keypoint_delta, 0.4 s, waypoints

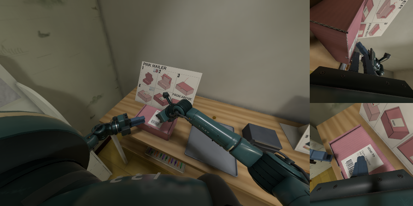R 23 471 415, -43 76 48, 74 -1 68, 0. L -66 454 371, 91 7 41, 3 -100 8, 13. Base. Head 26 42. Camera 563, 0 67 74, 100 0 0

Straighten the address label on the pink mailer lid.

R497509496497499497504499503 L480490511501505499500496500 B500501500 E500500
